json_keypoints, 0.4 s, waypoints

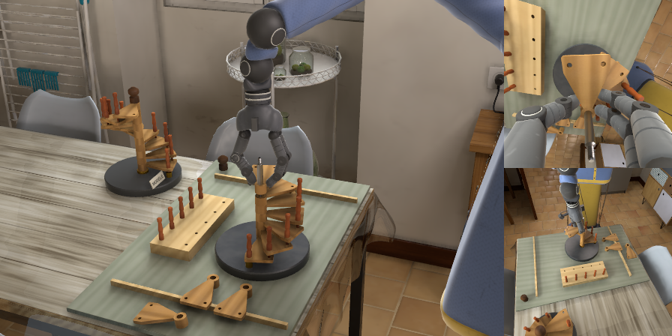R 707 -47 964, -14 15 -98, -91 -41 7, 27, tips 0 -25 176, 15 25 178, -15 23 178. Base. Camera -166 1087 1735, 55 -69 -46, -79 -61 -3
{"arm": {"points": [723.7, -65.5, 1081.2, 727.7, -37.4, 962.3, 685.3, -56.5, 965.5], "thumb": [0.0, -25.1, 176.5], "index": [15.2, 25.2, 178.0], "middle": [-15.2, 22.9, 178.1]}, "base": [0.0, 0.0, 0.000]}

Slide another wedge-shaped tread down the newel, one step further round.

{"arm": {"points": [723.1, -65.0, 1073.4, 720.8, -40.5, 954.9, 692.2, -53.5, 957.0], "thumb": [0.0, -19.3, 174.3], "index": [15.2, 18.3, 176.1], "middle": [-15.2, 20.4, 177.1]}}
